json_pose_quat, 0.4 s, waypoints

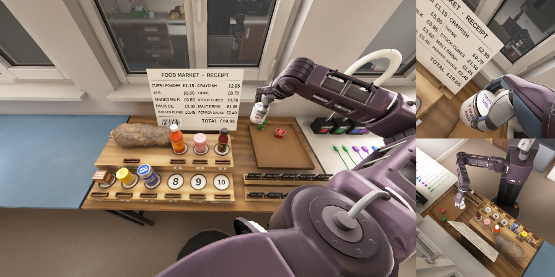R 402 -416 298, 0 0 -100, 90 -45 0, 50, tips 13 7 105, 20 70 106, 5 71 105, -9 36 47, -18 35 43. Base. Head -28 51. Camera 117 -40 639, 56 -29 -77, -47 -88 0
{"arm": {"position": [0.402, -0.416, 0.298], "rotation": [0.000, 0.850, 0.526, -0.001], "gripper": 0.050, "thumb": [0.013, 0.007, 0.105], "index": [0.020, 0.070, 0.106], "middle": [0.005, 0.071, 0.105], "ring": [-0.009, 0.036, 0.047], "little": [-0.018, 0.035, 0.043]}, "base": [0.000, 0.000, 0.000], "head": [-0.486, 0.882]}

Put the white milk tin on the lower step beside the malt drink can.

{"arm": {"position": [0.425, -0.276, 0.296], "rotation": [-0.001, 0.707, 0.707, -0.001], "gripper": 0.035, "thumb": [0.015, 0.036, 0.100], "index": [0.019, 0.056, 0.104], "middle": [0.005, 0.056, 0.102], "little": [-0.018, 0.035, 0.042]}, "head": [-0.485, 0.882]}
